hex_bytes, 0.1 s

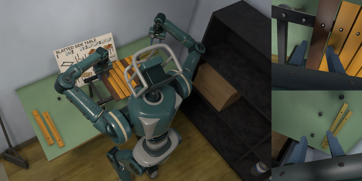R 216 1143 1225, 0 100 1, -96 0 26, 42. L -117 1187 950, 1 100 -1, 85 -1 52, 42. Base. Camera 1416, 6 81 59, 100 -7 0

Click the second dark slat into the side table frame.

8008008008008008009D37A27CE7CC8008008009E6800800800
